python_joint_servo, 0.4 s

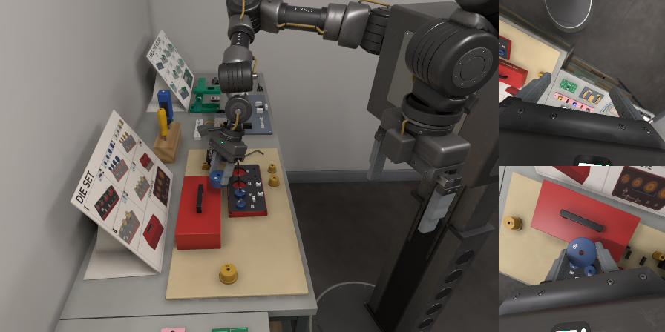R joints 96 38 -123 113 -48 -21 -41, 533 -245 146, 32 12 -94, 33 -95 0, 50. L joints 146 34 -121 136 -60 34 -171, 371 229 421, 0 0 -100, 0 100 0, 110. Torso joints 877. Base. Camera 713 523 755, -27 -76 -59, -95 32 2
right.servo_j([1.684, 0.669, -2.143, 1.965, -0.840, -0.373, -0.713])
right.gripper.move(0.050)
left.servo_j([2.542, 0.589, -2.111, 2.371, -1.041, 0.585, -2.989])
left.gripper.move(0.110)
torso.move(0.877)
base.move(0.000, 0.000, 0.000)

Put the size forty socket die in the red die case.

right.servo_j([1.687, 0.989, -2.160, 2.139, -0.832, -0.430, -0.908])
right.gripper.move(0.040)
left.servo_j([2.547, 0.589, -2.109, 2.370, -1.042, 0.591, -2.989])
torso.move(0.875)
